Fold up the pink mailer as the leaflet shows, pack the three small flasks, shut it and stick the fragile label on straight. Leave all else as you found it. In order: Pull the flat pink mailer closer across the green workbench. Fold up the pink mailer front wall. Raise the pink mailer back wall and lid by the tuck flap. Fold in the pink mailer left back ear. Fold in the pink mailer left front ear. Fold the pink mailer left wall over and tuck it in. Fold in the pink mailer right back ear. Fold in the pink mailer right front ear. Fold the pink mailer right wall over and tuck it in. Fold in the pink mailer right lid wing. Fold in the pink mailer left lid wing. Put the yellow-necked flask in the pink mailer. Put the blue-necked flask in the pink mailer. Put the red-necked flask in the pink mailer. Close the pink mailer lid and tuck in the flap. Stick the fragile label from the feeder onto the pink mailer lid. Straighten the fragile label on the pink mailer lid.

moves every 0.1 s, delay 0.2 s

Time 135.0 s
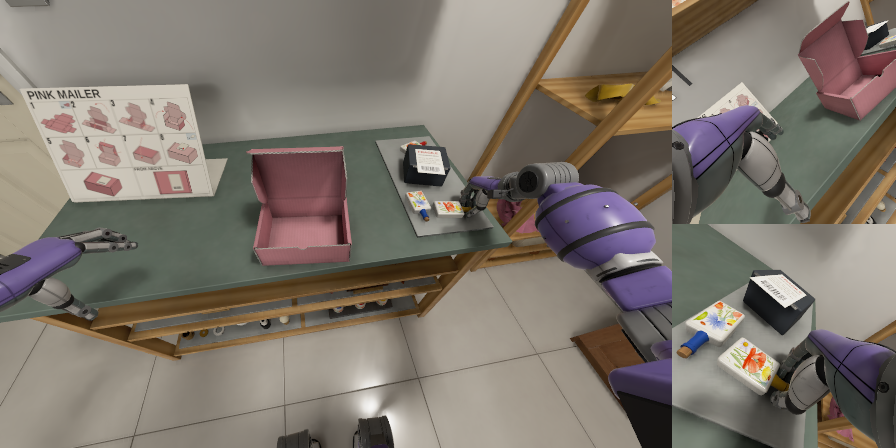C552 R593621359497600500494500600028t515525624i521568625m504569625r487563621e601572261 L403589293505597525481526405096t515512623i521395624m504394625r488393622e385552184 E491552

R500491500t500489500i500505501m500510500r500510500
R499483500500500499500t500488500i500509501m500512500r500513500
R493478500501500494500t500488500i500513500m500512500r500514500
R486479499501500488500t500492500i500512499m500508500r500513500
R477481498501500482500
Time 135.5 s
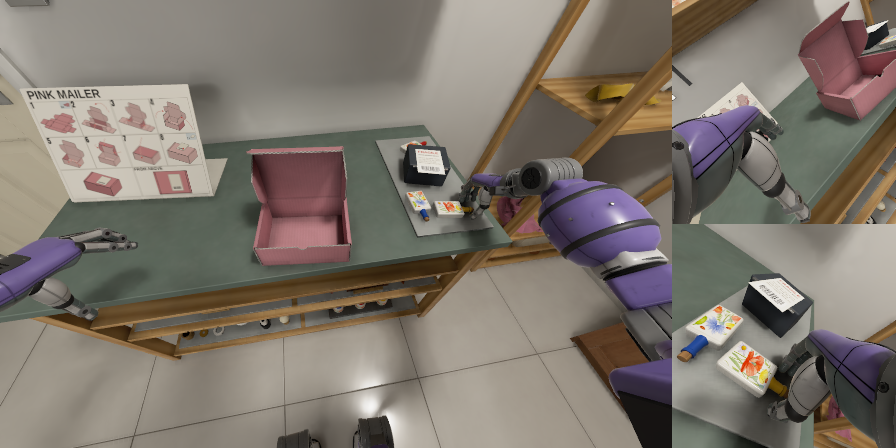C552 R593617359498600500494500600056t515510624i521580626m504583625r487579621e602570261 L403589293505597525481526405096t515512623i521395624m504394625r488393622e385552184 E491552

R472484498501500478500i500503500
R470485498501500476500
R473486499502500477500
R482490499501500485500
R493496499500500494500
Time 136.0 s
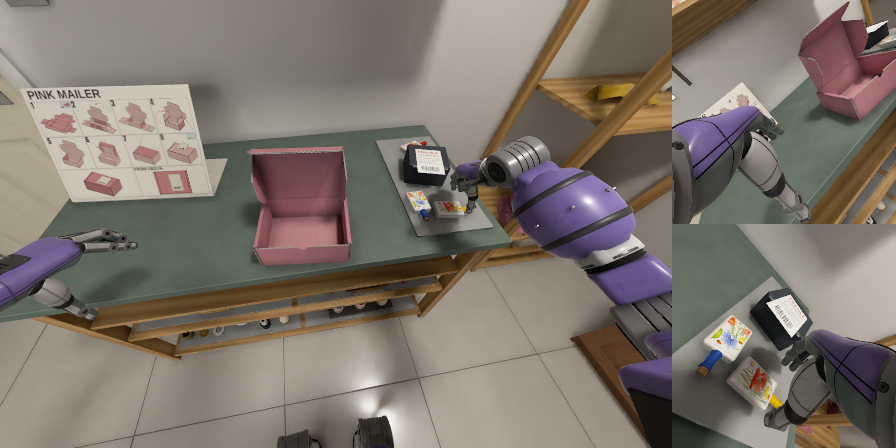C552 R582608358532595502494500600070t515504624i521590625m504589625r487589621e598572266 L403589293505597525481526405096t515512623i521395624m504394625r488393622e385552184 E491552

R500500500
hold
R500502501500501500500t500502500i500499500r500498500
R500512501500505500500t500506500i500497500m500498500
R501523502500509500500t500503500r500498500
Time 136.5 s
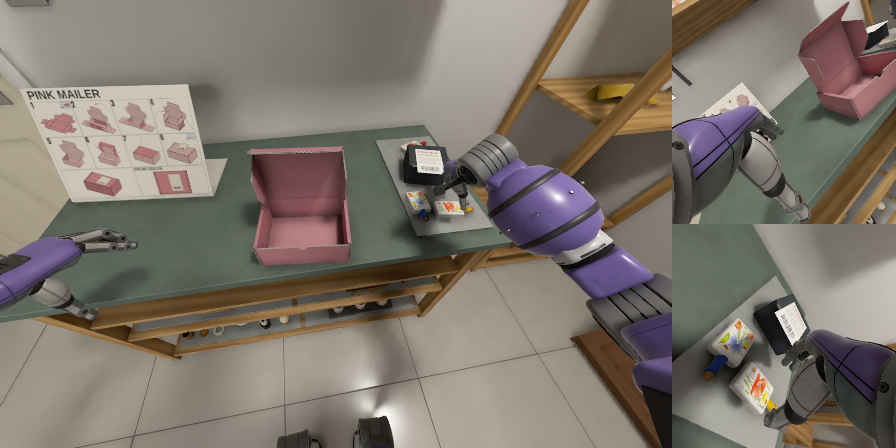C552 R579606358541591503494500600070t515504624i521589625m504589625r487589621e596572268 L403589293505597525481526405096t515512623i521395624m504394625r488393622e384552184 E491552

R501528502500508500500t500503500r500498500
R501525501500504500500t501508500i500495500m500497500
R501522500t500501500i500498500m500498500
R500520500t500498500
R500512500
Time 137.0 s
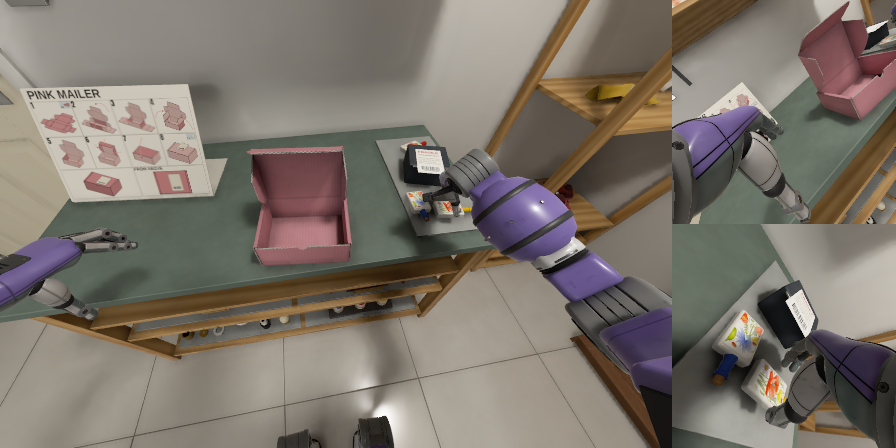C552 R579617359541591498504500600058t515512624i521584625m504586625r487586621e592577268 L403589293505597525481526405096t515512623i521395624m504394625r488393622e385552184 E491552

R500505500i500501500
hold
Rt500503500i500497500m500497500r500497500
Rt500506500i500495500m500495500r500495500
Ri500495500r500495500
R500501500500501500500t500505500i500495500m500495500r500495500
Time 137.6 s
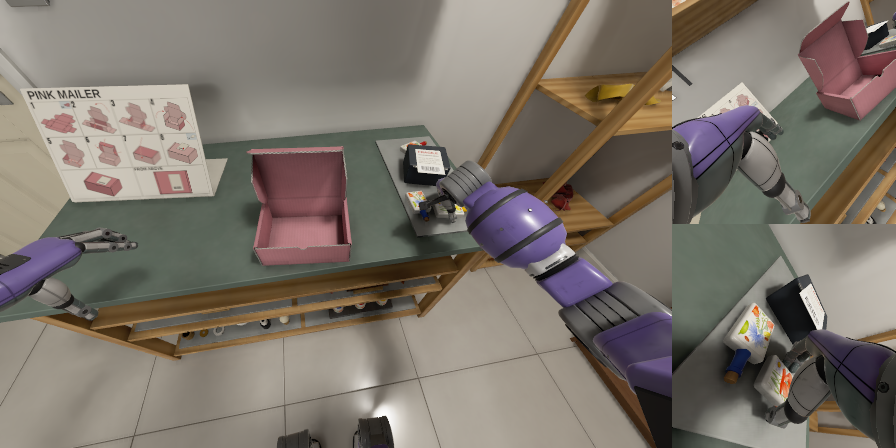C552 R579621359541591499504499600059t515510624i521584625m504584625r487585621e591578267 L403589293505597525481526405096t515512623i521395624m504394625r488393622e385552184 E491552

Rt500504500i500495500m500495500r500495500
Rt500499500i500495500r500495500
Rm500501500r500495500
Ri500495500r500495500
Rr500495500
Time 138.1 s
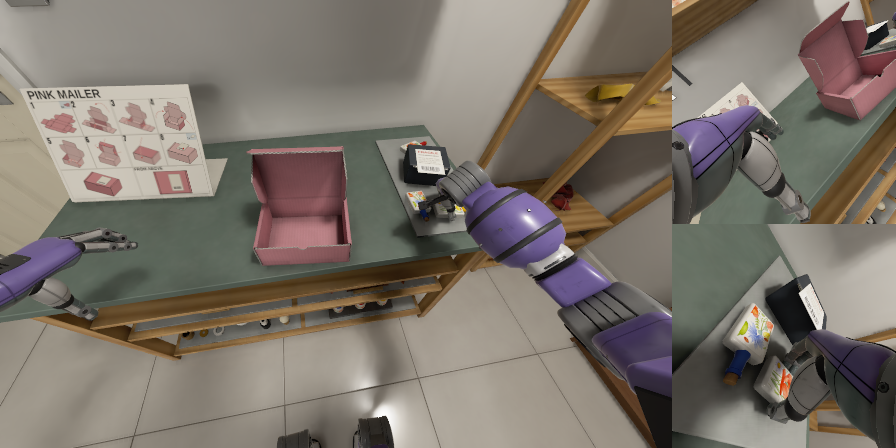C552 R579621359541591499505499600051t515513624i521581625m504579625r487577621e591578267 L403589293505597525481526405096t515512623i521395624m504394625r488393622e385552184 E491552

Ri500495500r500495500
Rt500501500i501500500r500498500
Rt500507500i500498500m500498500r501500500
Rt501513499i500495499m500497500
Rt501515498i500492499m500496499r500499500
Rr500497499
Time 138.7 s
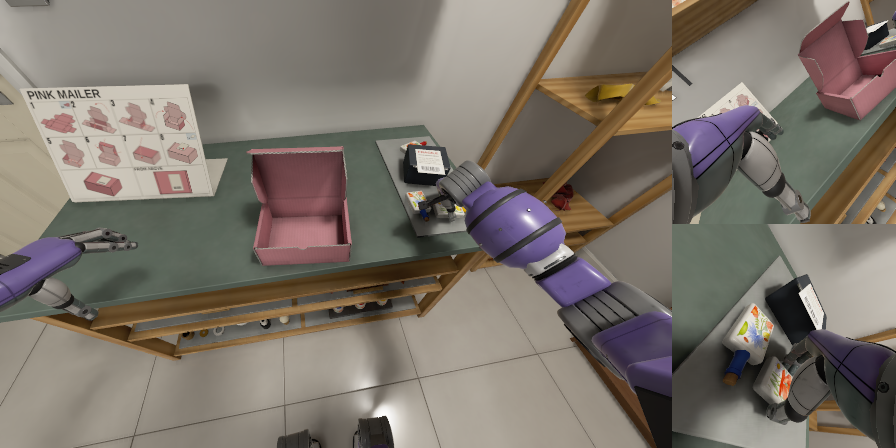C552 R579621359541591499505499600049t515514624i521578626m504579625r487574622e591578267 L403589293505597525481526405096t515512623i521395624m504394625r488393622e385552185 E491552

Rt501515498i500490499m500495499
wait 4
R500488499e506494502
R500474499
R501459500
R498452499500499500500
